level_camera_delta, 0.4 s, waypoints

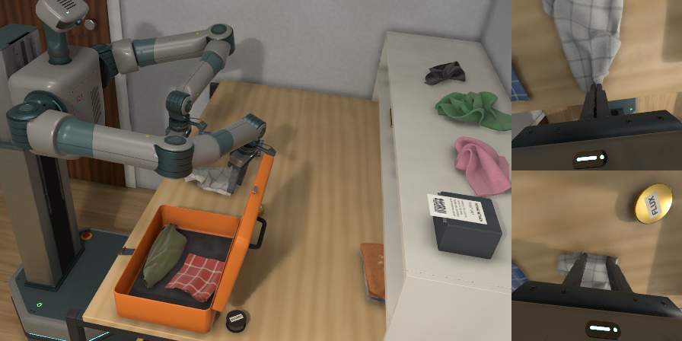R -6 1052 1411, -18 98 10, -47 0 -89, 46. L -204 1034 1477, -1 100 0, -18 0 -98, 2. Base. Camera 1068, 4 57 82, 100 -6 0

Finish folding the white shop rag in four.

R499504500500500500490 L500500500500500500498 B500500500
